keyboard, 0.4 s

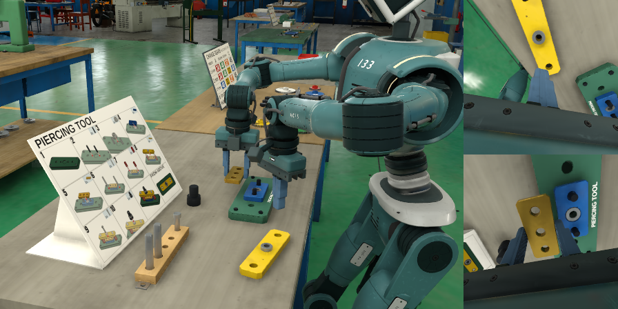R 25 495 1231, 0 100 0, 97 0 -24, 44. L 115 460 970, 1 100 -1, -52 1 85, 0. Base. Camera 574, 1 34 94, 100 -3 0

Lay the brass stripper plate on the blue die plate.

R> d4 r1 s2 x10
